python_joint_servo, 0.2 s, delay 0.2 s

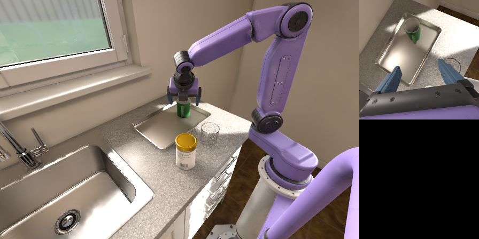R joints 20 -62 3 115 -33 68 -73, 411 63 1122, 32 -39 -86, -78 -63 -1, 94. Camera 40 477 1441, 56 -58 -60, -72 -69 0
arm.servo_j([0.353, -1.084, 0.044, 2.008, -0.577, 1.179, -1.270])
arm.gripper.move(0.094)

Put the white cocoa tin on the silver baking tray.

arm.servo_j([0.093, -1.247, 0.090, 2.121, -0.689, 1.391, -0.816])
